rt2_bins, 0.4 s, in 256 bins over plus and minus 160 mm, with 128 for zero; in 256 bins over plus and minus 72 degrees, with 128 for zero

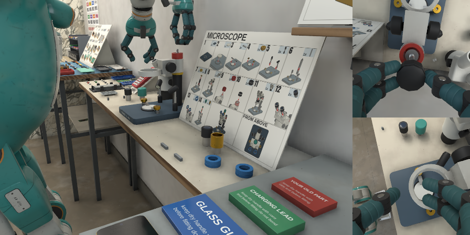R 390 -16 204, 12 51 -85, 97 -24 0, 27, tips 0 -23 145, 12 22 146, -12 22 146. L 553 -8 254, -6 -2 -100, -7 100 -2, 27, tips 0 23 145, 12 -21 147, -12 -21 146. Base. Camera 34 -898 305, 46 83 -31, 87 -49 0

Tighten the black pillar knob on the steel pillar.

0 128 128 128 128 128 128 200 128 128 128 128 128 128 128 128 128 114 127 123 129 125 128 229 128 128 128 128 128 128 128 128 128 128 128 128
